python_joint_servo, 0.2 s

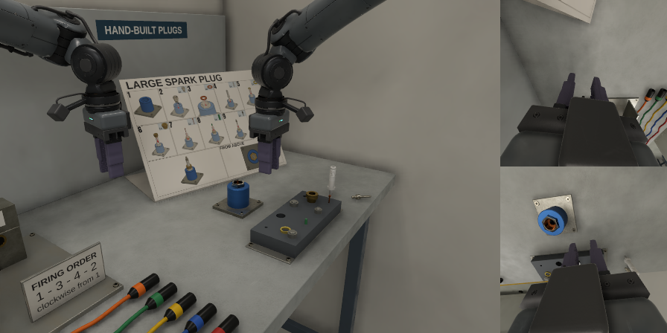R joints 32 36 -55 67 -64 -36 51, 446 -296 94, 0 0 -100, 74 -67 0, 25. L joints 33 7 -53 59 -68 -57 52, 441 39 112, 0 0 -100, -85 -52 0, 33. Torso joints 738. Base. Camera -300 -93 387, 91 -19 -36, -20 -98 1
right.servo_j([0.563, 0.632, -0.964, 1.178, -1.110, -0.632, 0.882])
right.gripper.move(0.025)
left.servo_j([0.584, 0.118, -0.921, 1.032, -1.178, -0.998, 0.900])
left.gripper.move(0.033)
torso.move(0.738)
base.move(0.000, 0.000, 0.000)

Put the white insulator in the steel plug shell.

right.servo_j([0.557, 0.693, -0.926, 1.149, -1.109, -0.582, 0.872])
